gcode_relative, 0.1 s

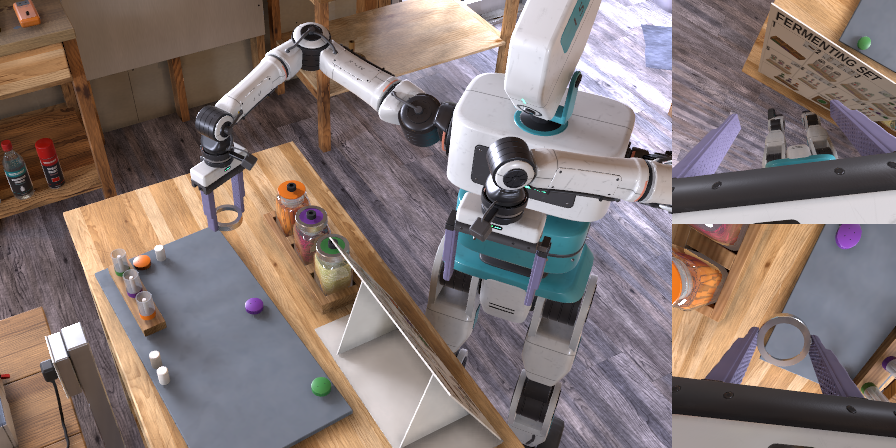R 258 -621 132, 0 -1 -100, 96 -28 1, 70. L 440 18 375, 0 0 -100, 0 -100 0, 128. Base. Camera 1362 165 1374, -66 -30 -69, -41 91 -1

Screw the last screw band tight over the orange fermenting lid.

T1 G91 G1 X-12.5 Y9.6 Z10.0 A-0.1 B0.0 C7.4 S60.5
